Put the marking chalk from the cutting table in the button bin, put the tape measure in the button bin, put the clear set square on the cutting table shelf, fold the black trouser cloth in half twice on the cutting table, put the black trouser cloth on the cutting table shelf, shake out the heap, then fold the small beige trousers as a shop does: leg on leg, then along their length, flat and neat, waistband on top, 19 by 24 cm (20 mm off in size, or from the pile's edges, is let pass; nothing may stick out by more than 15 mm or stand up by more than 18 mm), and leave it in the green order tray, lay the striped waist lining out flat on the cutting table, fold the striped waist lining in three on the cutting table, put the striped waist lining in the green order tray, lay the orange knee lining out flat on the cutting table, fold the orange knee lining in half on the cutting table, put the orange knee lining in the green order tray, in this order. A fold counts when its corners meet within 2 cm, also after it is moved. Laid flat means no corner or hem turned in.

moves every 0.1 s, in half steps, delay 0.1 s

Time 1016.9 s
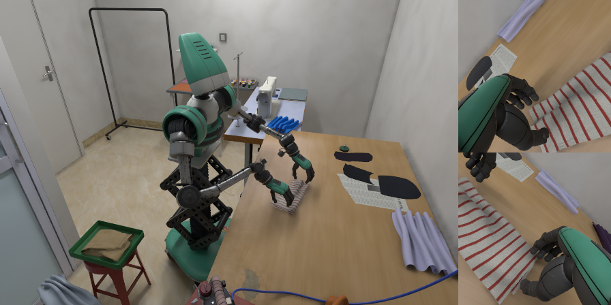C530 R559721511511599496596488474046t515517625i521577626m504577626r488578621l472580609e455687479 L592717553502600498419503558048t515485624i521422625m504421625r487421622l472419609e538680646

R502520498
R500512500500500500500
R500504500
hold
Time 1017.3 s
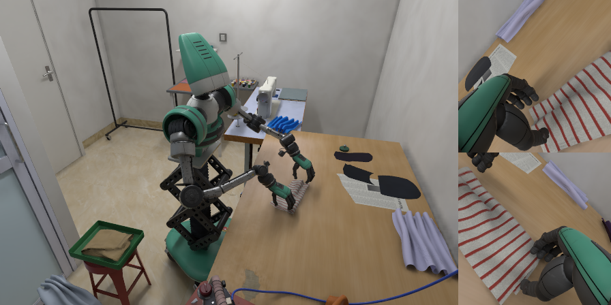C530 R560725510506600498597494475046t515517625i521577626m504577626r488578621l472580609e457687480 L592717553502600498419503558048t515485624i521422625m504421625r487421622l472419609e538680646

hold
R500502500
R500506500
R500510500
R500508500
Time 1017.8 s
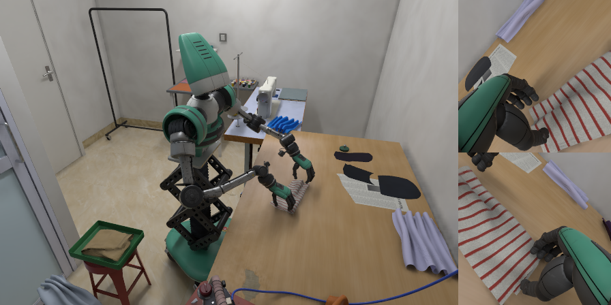C530 R560726510506600498597494475046t515517625i521577626m504577626r488578621l472580609e457687480 L592717553502600498419503558048t515485624i521422625m504421625r487421622l472419609e538680646

R498504500
hold
R500500500
hold
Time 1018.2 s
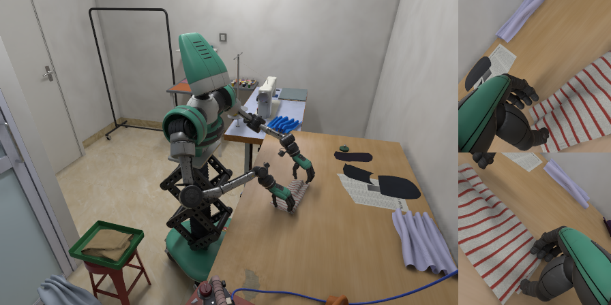C530 R560727510506600498597494475046t515517625i521577626m504577626r488578621l472580609e456687481 L592717553502600498419503558048t515485624i521422625m504421625r487421622l472419609e538680646

L500500502
R500500500
hold
hold
R500502500
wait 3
R500502500
R500504500
hold
hold
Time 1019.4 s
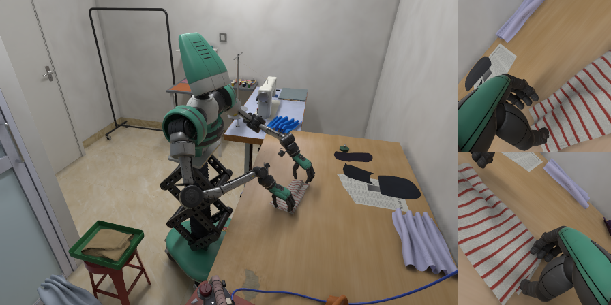C530 R560727510506600498597494475046t515516624i521577626m504577626r488578621l472580609e456688481 L592717553502600498419503558048t515485624i521422625m504421625r487421622l472419609e538680647

Rt500495500i500504500m500505500r500504500l500505500
Rt500488500i500510500m500510500r500510500l500510500
Rt500485499i500510499m500511499r500511500l501507500
Rt500485499
Rt501488499i500503500l500502499
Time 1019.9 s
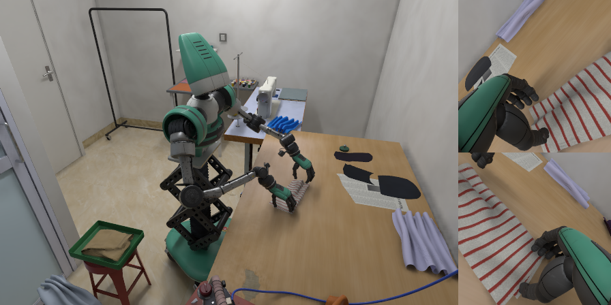C530 R561727510506600498597494475061t515509624i521586626m504585626r488586621l472589609e456688481 L592717553502600498419503558048t515485624i521422625m504421625r487421622l472419609e538680647

hold
hold
R500502500t500499500i500499500r500498500l499503499
Rt500508501i500497500m500498500r500494500l499498499
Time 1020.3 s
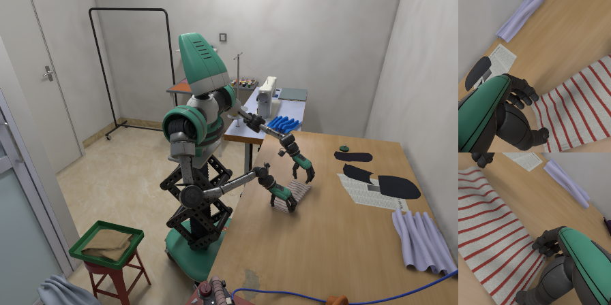C530 R561727510506600498597494475074t515499624i521588626m504589625r488589621l473587610e456688481 L592717553502600498419503558048t515485624i521422625m504421625r487421622l472419609e538680647

R500502498t500516501i500494500m500496500
R502502498t501521501i500492500m500495500
Rt500515500m500496500r500497500l500498500
Ri500495500m500495500r500494500l500495500
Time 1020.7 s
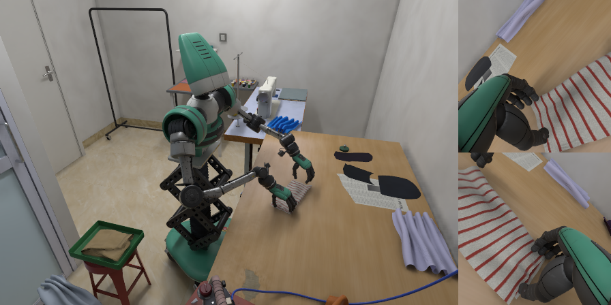C530 R561727510506600498597494475054t515514625i521581626m504585625r488584621l472585609e457688481 L592717553502600498419503558048t515485624i521422625m504421625r487421622l472419609e538680647

Ri500495499m500494500r500491500l500492500
Rt500501500i500496500m500494500r500492500l500492500
Rr500494500l500494500
Ri500498500m500497500r500496500l500496500
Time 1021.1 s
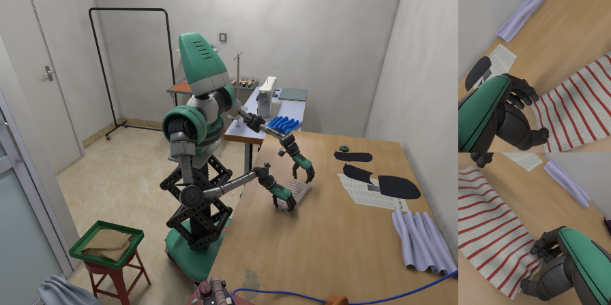C530 R561727510506600498597494475044t515518624i521576625m504578625r488575621l472576609e457688481 L592717553502600498419503558048t515485624i521422625m504421625r487421622l472419609e538680647

Rm500497500r500496500l500497500
Rl500498500
Ri500499500r500498500l500498500
Rm500499500r500498500l500498500
Rt500499500i500500501m500500501r500500501l500500501
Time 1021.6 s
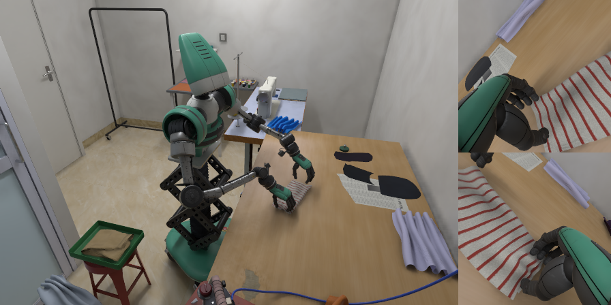C530 R561727510506600498597494475041t515518624i521574625m504575625r488570621l472572609e457688481 L592717553502600498419503558048t515485624i521422625m504421625r487421622l472419609e538680647

R502502500t500495500i500505500m500505500r500507501l500507501
Rt500491500i500511500m500510500r500513500l501512501
Rt500490500i500511500m500511500r500512500l501513500
Rt500490500i500508500r500511499
Rt500491500l500506499
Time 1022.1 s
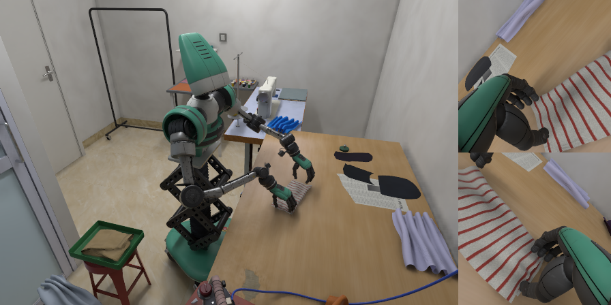C530 R561727510506600498597494475056t515513624i521583625m504583625r488580622l473583610e457688481 L592717553502600498419503558048t515485624i521422625m504421625r487421622l472419609e538680647

Rt500493500
Rt500494500
hold
R500502500t500497500
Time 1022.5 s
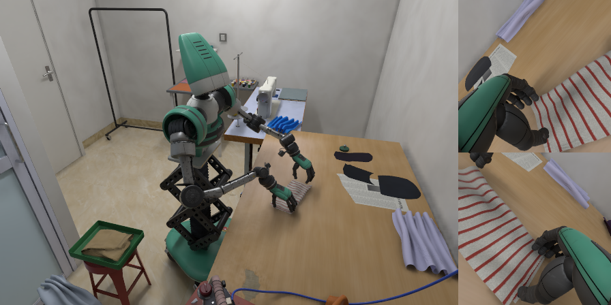C530 R561727510506600498597494475066t515506624i521586625m504586625r488587621l473589609e457688481 L592717553502600498419503558048t515485624i521422625m504421625r487421622l472419609e538680647

Rt500499500
Rt500503500i500498500m500499500r500496500l500497500e501494494
R500502500t500509500i500496500m500498500r500494500l500494500
R502502498t501514500i500494500m500496500
Rt501512500i500495500r500496500l500496500
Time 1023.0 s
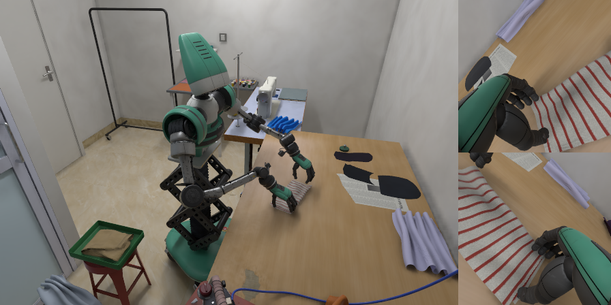C530 R561727510506600498597494475064t515506624i521585625m504585625r488583621l473585610e457687480 L592717553502600498419503558048t515485624i521422625m504421625r487421622l472419609e538680647

Rt500507500i500496500m500496500r500496500l500496500
Ri500496500m500495500r500494500l500494500
Rm500495500r500494500l500494500
Ri500497500r500495500l500495500
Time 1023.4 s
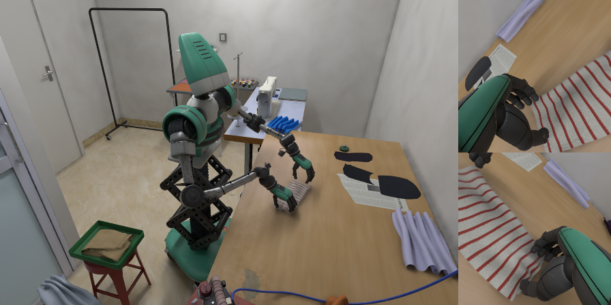C530 R562727510506600498597494475049t515516624i521579625m504581626r488578621l473579609e457687480 L592717553502600498419503558048t515485624i521422625m504421625r487421622l472419609e538680647

Rm500497500r500496500l500496500
Ri500498500r500497500
Rm500498500r500497500l500498500
Rm500498500l500498500
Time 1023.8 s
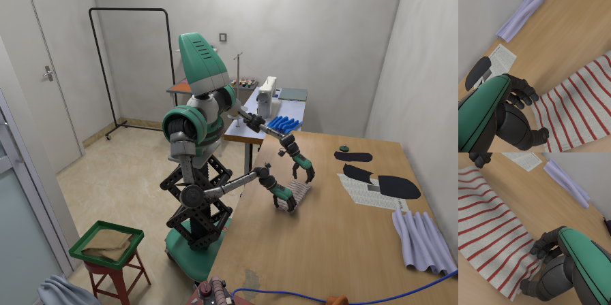C530 R562727510506600498597494475044t515516625i521576625m504576625r488572621l473573609e457687480 L592717553502600498419503558048t515485624i521422625m504421625r487421622l472419609e538680647

R500502500i500515500m500512500r500513501l503504500
Rm500512500r500513501
Rm500512500r500512500
Rm500507500r500508499l500503500
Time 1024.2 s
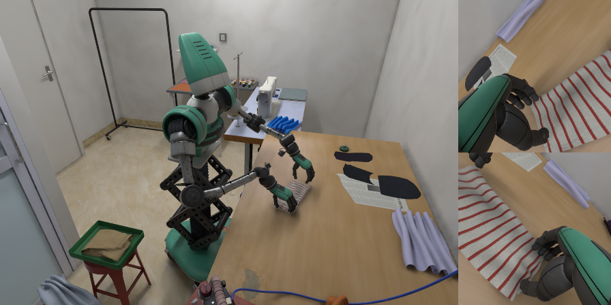C530 R562727510506600498597494475056t515517624i521589626m504586626r488582622l475577610e457687480 L592717553502600498419503558048t515485624i521422625m504421625r487421622l472419609e538680647

Rl499503501
hold
Rl500503500
Rl499505500
hold
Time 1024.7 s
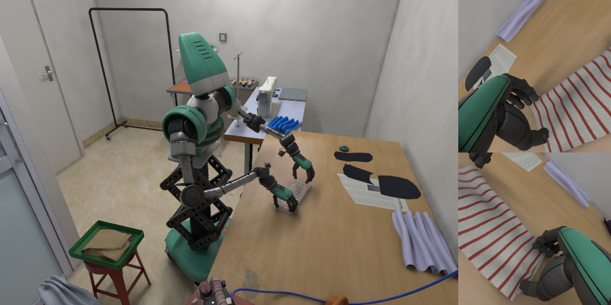C530 R562727510506600498597494475059t515516624i521590625m504591626r488588621l474581610e457687480 L592717553502600498419503558048t515485624i521422625m504421625r487421622l472419609e538680647

Rl499505499
Rl499506499
hold
hold
R500488500
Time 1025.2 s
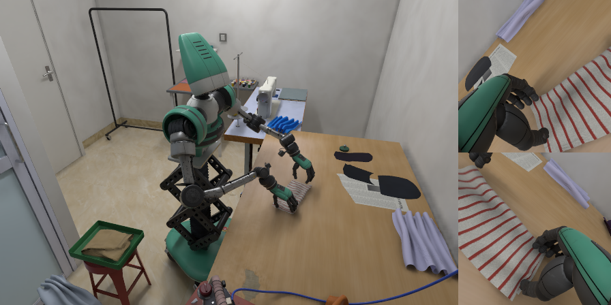C530 R562727510506600498597494475059t515516624i521590625m504591626r488588621l473588609e457687480 L592717553502600498419503558048t515485624i521422625m504421625r487421622l472419609e538680647

R500472500
R500464500
R500466500
R500478500
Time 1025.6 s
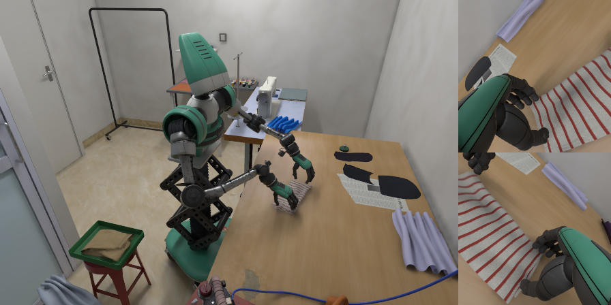C530 R562723510506600498597494475059t515517624i521590625m504591626r488588621l472590609e458686479 L593717553502600498419503558048t515485624i521422625m504421625r487421622l472419609e538680647

hold
hold
hold
R502498500500494500500t500503500i500495500m500495500r500494500l500493500 L500498500500508500500t500495500i500505500m500505500r500505500l500505500
R504496502500486500500i500489500m500489500r500489500l500488500 L500496502500516498500
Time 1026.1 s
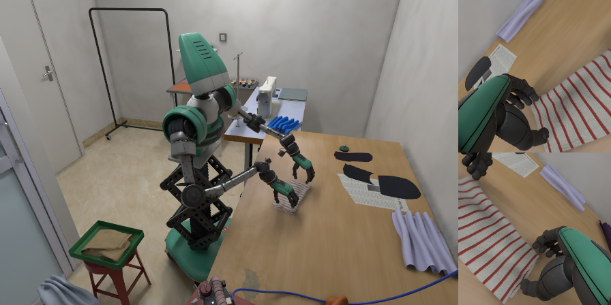C530 R562720510506600498597494475059t515517624i521590625m504591626r488588621l472590609e459685479 L592717553502600498419503558048t515485624i521422625m504421625r487421622l472419609e538680647

R506494501500478500500i500489500m500488500r500488500l500488500 L503496506500526498500m500505500r500505500l500505500
R506492501500472500500t500502500i500489500m500488500r500489500l500495500 L503496506500532498500t500496500i500503500m500504500r500503500l500503500
R508492499500468500500t500502500m500494500r500495500l500495500 L503494506498536500500t501495500m500501500
R508492501500468502500t500502500i500495500m500494500r500496500 L503494506498538500500t500500501m500502500
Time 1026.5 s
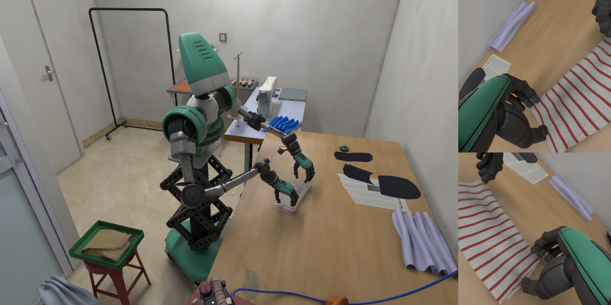C530 R563720510506600499599494486045t515520624i521580626m504580626r488577622l473578609e459683476 L593717554503600498428504569039t515480624i521426625m504426625r487426622l472424609e539678649

R508494501500468502500t500499500i500499500m500499500 L505494506498536498500t500497500i500502500
R508492501500468500500t500508498i500495499m500496499 L503496506498536498500t501488497i500507499m500505499
R508494503500468500500t500501500i500497500m500498500 L500496504498536500500t500499500i500500501m499500500
R507498505500468500500t500506499i500496499m500497499 L500498500498536500500i500498500m500499500
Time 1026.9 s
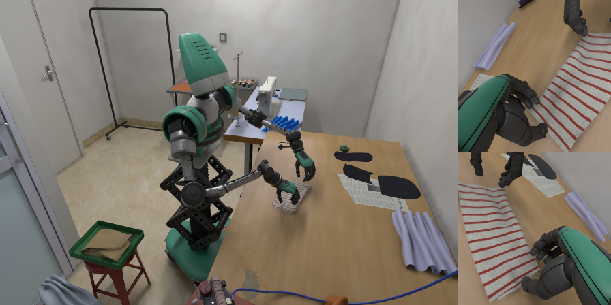C530 R565718510505600500599495513037t515522624i521574625m504574626r488572622l472574609e460679473 L593716555503600496452505588030t515475624i521430625m504429625r487427622l472425609e541675652

R505500506500468500500t500497501i500500501m500499500 L500500498500536500500t499507502
R503500506500466500500 L500502498500538500500i500499500
R505500506500466500500i500501500 L500502498500538500500
R505502508502468500500 L498502498500536500500
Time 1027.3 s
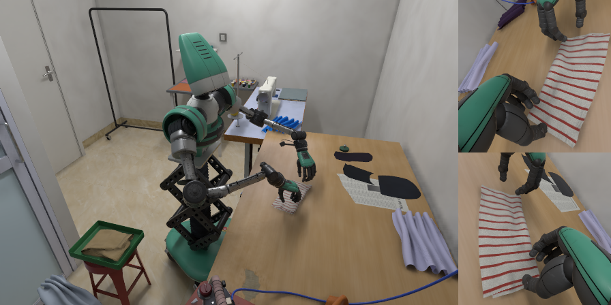C530 R566718511505600501594495534032t515524624i521571625m504571625r488572622l472574609e462677472 L593716555501600495474505596033t515477625i521429625m504429625r487427622l472425609e543673650

R503500508502468500500 L498502498500536500500
R503500508500466500500 L500502498500538500500
R505504508498468500500 L500504496500538500500
R505508506500470500500 L498506496500536500500
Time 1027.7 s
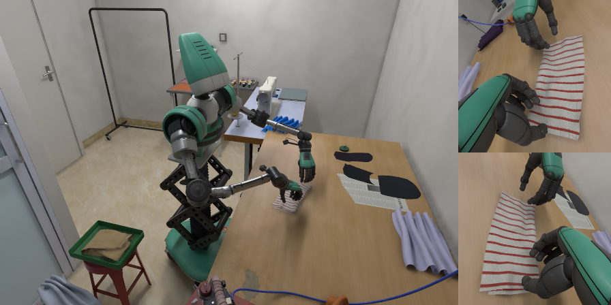C530 R567718513504600503581495558034t515522625i521572625m504571625r488572622l472574609e466675472 L593716554499600494505506600034t515478625i521429625m504428625r487428622l472425609e545672645

R502510504500472500500 L498512498502536500500
R500512504500472500500 L498512498502536498500
R500514504498472500500 L498514496502536498500
R502512502498474500500 L498514496502536500500
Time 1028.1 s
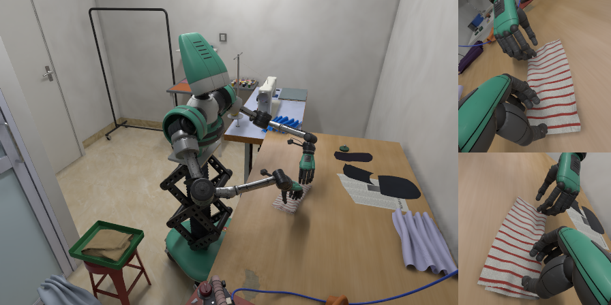C530 R567720514503600504569495573034t515522625i521572625m504571625r488572622l472574609e470676474 L593718554498600495528505596034t515478625i521429625m504428625r487428622l472425609e547671638

R502510502500478500500 L498512496500530500500
R500508502500484500500 L500506498500520500500
R500504502500492500500 L500502500500510500500
hold
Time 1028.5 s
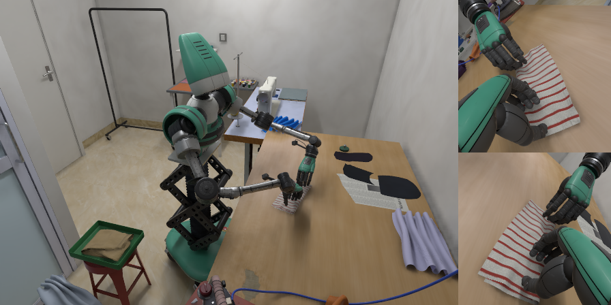C530 R568722514503600504554495584034t515522625i521572625m504571625r488572622l472574609e474676476 L592721553498600496550505586034t515478625i521429625m504428625r487428622l472425609e548669630

hold
R500500500 L498502496
R500502500 L495504492
R500506502 L493506489
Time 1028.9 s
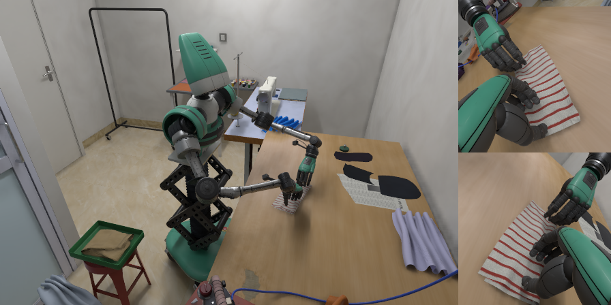C530 R568723514503600504553495585034t515522625i521572625m504571625r488572622l472574609e474676476 L592721553498600496552505585034t515478625i521429625m504428625r487428622l472425609e548669629

R500508502 L491506489
R500512502 L493510491
R500514502 L495514494
R500512502 L498514498
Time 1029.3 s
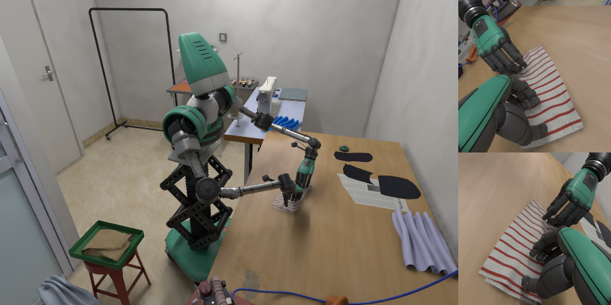C530 R568725515502600504553495585034t515522625i521572625m504571625r488572622l472574609e475676477 L591723550498600496552505585034t515478625i521429625m504428625r487428622l472425609e548669628

R500508500 L500510500
R500504500
R500502500 L500502500
hold
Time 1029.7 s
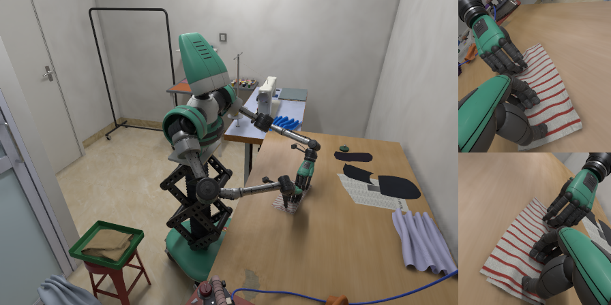C530 R568727515502600504553495585034t515522625i521572625m504571625r488572622l472574609e474677477 L591725550498600496552505585034t515478625i521429625m504428625r487428622l472425609e548670627

hold
R500500500
R500502500 L498502500
hold
hold
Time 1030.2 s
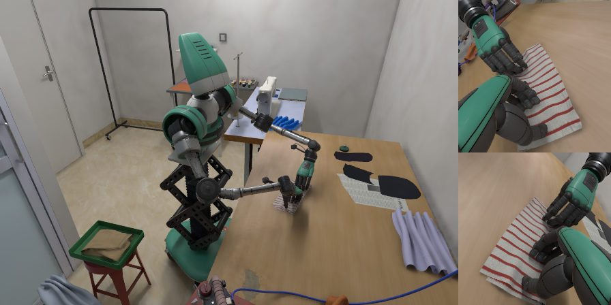C530 R568727515503600504553495585034t515522625i521572625m504571625r488572622l472574609e475677477 L591725550498600496552505585034t515478625i521429625m504428625r487428622l472425609e547670627

hold
R500500500 L500500500
R500502500 L500502500
hold
hold
R500502500 L500502500
R500504500 Lt501500499
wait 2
L500502500
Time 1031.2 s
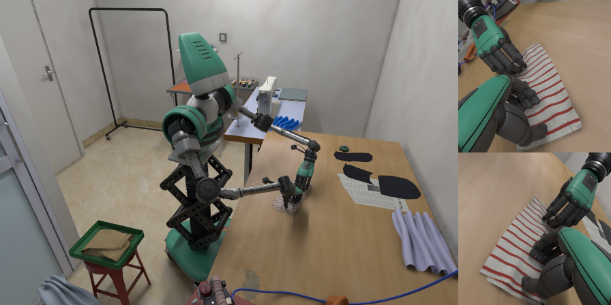C530 R568727515503600504553496585034t515522625i521572625m504571625r488572622l472574609e475677477 L591726550498600496552505585034t515478624i521429625m504428625r487428622l472425609e547670627

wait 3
L500502500t500500501
L500504500
hold
Rt499500499
hold
hold
R500504500498500502500 L500504500502500500500
R500504500496500502500t500502500i500499500m500499500r500496500l500495500 L500504500504500500500
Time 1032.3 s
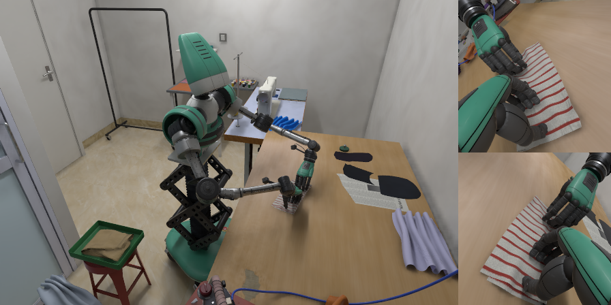C530 R568728515502600503553496585034t515522624i521572625m504571625r488572622l472574609e475677477 L591726550498600496552504585034t515478625i521429625m504428625r487428622l472425609e547670627

Rt501506500i500497500m500498500r500495500l500494500 Lt501501500
Rt501511498i500495499m500497499
Rm500497499r500497500 L500504500500500500500
Rt501505500r500497500l500498500
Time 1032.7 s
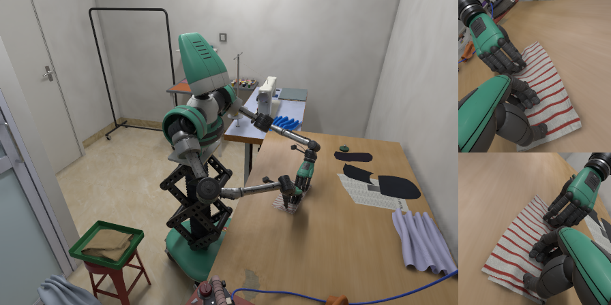C530 R568728515501600502553498585024t515529623i521568625m504569625r488567621l472569609e475677477 L591726550499600498552503585034t515478624i521429625m504428625r487428622l472425609e547670626

Rt500499501m500499500l500498500 Lt501499500i500501500r500501500l500501500
R502500504t501506499i500496500m500497500r500498500l500498500 Lt500495500i500505500m500504500r500505500l500505500
R503502506t502516495i500490498m500494499r500498500l500498500 L498504498
R505502506t502521492i500488497m500493498l500498500 L495502494i500505500m500504500r500505500l500505500
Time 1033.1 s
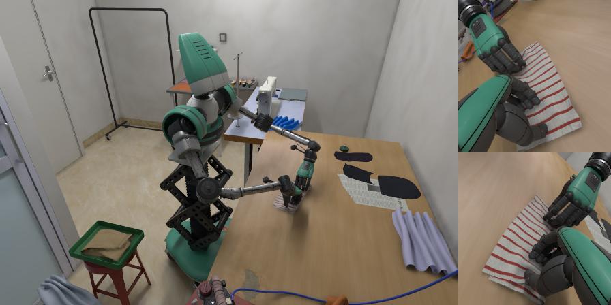C530 R568728515501600502553498585020t516532623i521566624m504567624r488565621l472567609e475677478 L591726550499600498552502585033t515477624i521430625m504429625r487429622l472427609e547670626

R505500506t501517493i500489497m500493498r500497500l500497500 L495502492t500495500i500505500m500504500r500505500l500505500
R505498506t501510496i500493498m500494499r500496500l500496500 L495504492t500495500i500505500m500504500r500505500l500505500
R503498506i499492498l500496500 L495504494t500495500i500505500m500504500r500505500l501505500
R503500506t501509497i499491498m500497500r500497500l500496500 L495504494t500495500i500506500m500504500r500505500l501505500
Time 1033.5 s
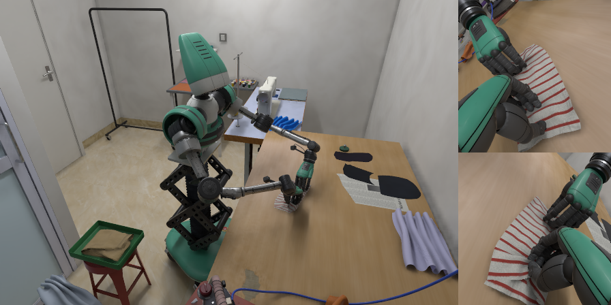C530 R569728516501600502553498585000t517547618i521559623m504558622r488561622l472563609e476677478 L590726549499600498552502585021t515472625i521437626m504435625r487436622l472434609e547670626

R505500506t501510496i499490497m500497500r500497500l500497500 L495504494t500495500i500506500m500504500r500505500l500505500e504496498
R505500506t501511496i500489497m500497500r500497500l500497500 L495504492t501494500i500506500m500504500r500505500l500505500
R503500506t501512495i500488496m500497499r500497500l500497500 L497504494t501494499i500506499m500505500r500505500l500505500
R503500506i499487496m500496499r500497500 L497504492t501493499i500507499m500505500r500505500l500505500
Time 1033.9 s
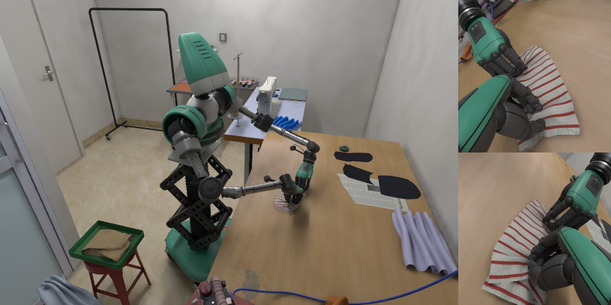C530 R570728518501600502553498585000t516547619i521559624m504555623r488557622l472559609e477677479 L589726547499600498552502585012t514469625i521443626m504440625r487442622l472440609e548670626

R505500506t501513494r500497500l501497500 L495504492t501497499i500507499m500505500r500505500l500505500
Ri499487495m500496499 Lm500505500r500506500l500505500
Rt502514494i500486495m500496499r500498500 Li499506499m500505500r500506500l500505500
Rl500499500 Li499505499m500505500r500505500l500505500
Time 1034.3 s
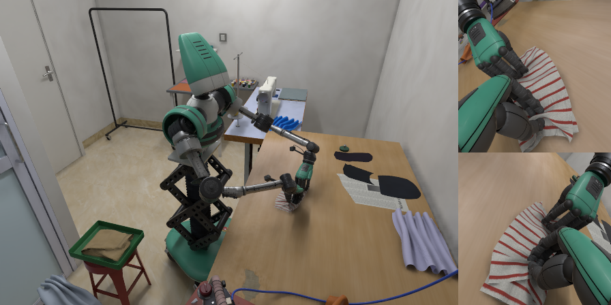C530 R570728518501600502553498585000t516547620i521558625m504555623r488554622l473556609e478677480 L588726546499600498552502585005t514468625i522449625m504446625r487449622l472446609e547670625

Rm501495499 Lm500505500
Rt502515493i498485495r500499500l500498500 Lm500505500
Rm501495498r500498500 Lt502491498i500503499m500502499
Rt502516492i498485494 Lt503480494i499509497m500504497
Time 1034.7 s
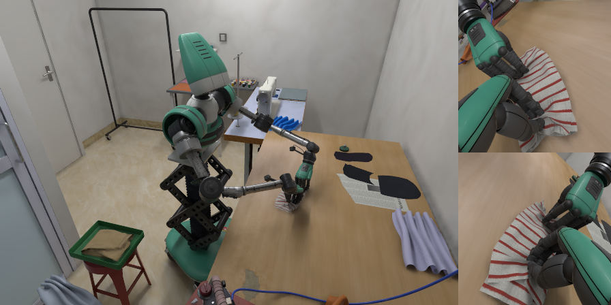C530 R570728518502600502553498585000t516547621i521558625m504553624r488553622l473554609e478677479 L588726546499600498552502585002t514468625i521452625m504450626r487453622l472451609e547670625

R500502500t502517492i499484494m500495498l500499500 Lt504470488i498514493m501506495
Rr500499500 Lt504470488i498515493m501507496
hold
Rm500494498l500499500 Lt504472488
Rt502518491m500494497r500499500 Lt504471487i497517492m500509496
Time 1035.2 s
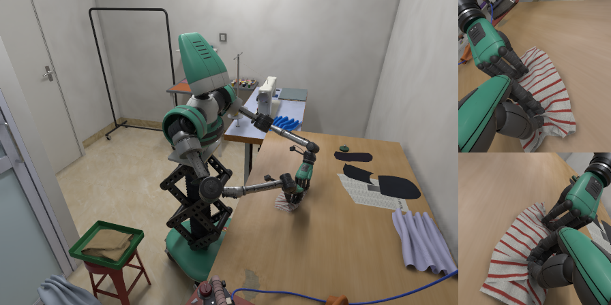C530 R570728519502600502553498585000t516547621i521557626m504553624r488551622l473553609e478677479 L588726546499600498552503585000t515464624i522451625m505450625r487453622l472451609e547670625

hold
R500498500 L502498500
R500492500 L502494500
R500484500i499483493 L502484500
R500476500 L500474502
R500472500 L500470502
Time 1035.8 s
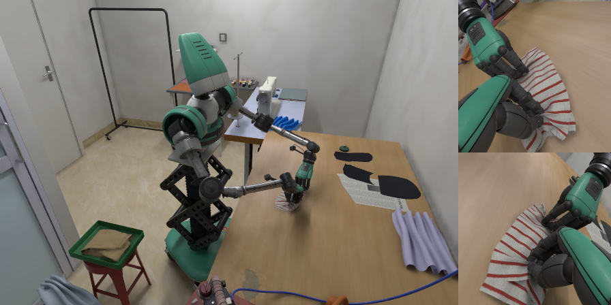C530 R570726519501600502553498585000t516547621i521557626m503552624r488550622l472552609e478677479 L588725546498600498552502585000t514464624i521451625m505451625r487453622l472451609e548669625

R498470500 L500472502
R498476498 L500478500
R500482500 L500482500
R500490500
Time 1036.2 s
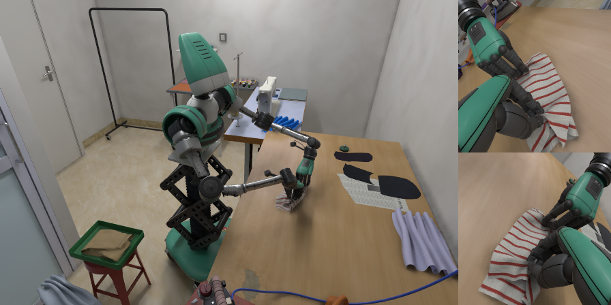C530 R570721518502600502553498585000t516547621i521557626m503553624r488550622l472552609e478675478 L588719547499600498552503585000t514463624i521451625m505451625r487453622l472451609e549668627

hold
L500498500
L500498500
hold
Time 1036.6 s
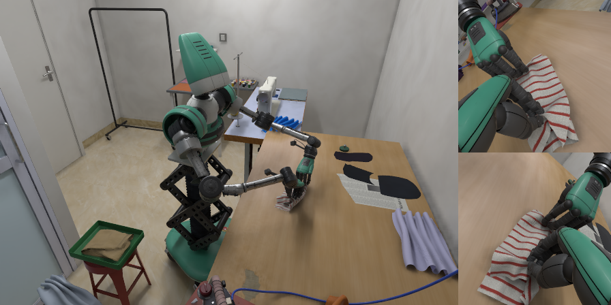C530 R570719518501600502553498585000t516547621i521557626m503553624r488550622l472552609e478675478 L588718547499600498552503585000t514463624i521451625m505451625r487453622l472451609e549668627

hold
R500504500 L500504500
R500510502 L500512500
R500518502 L498518500
R500524500 L498522500
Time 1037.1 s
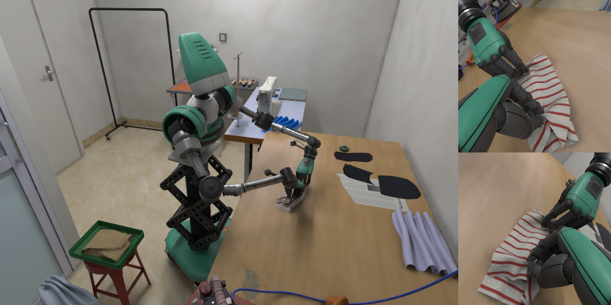C530 R570721518501600502553498585000t516547621i521557626m503553624r488550622l472552609e478675478 L589719547499600498552503585000t514463624i521451625m505451625r487453622l472451609e549668627

R500526500 L498524498
R500524500 L498526498
R500520500 L500520500
R500514502 L500514500
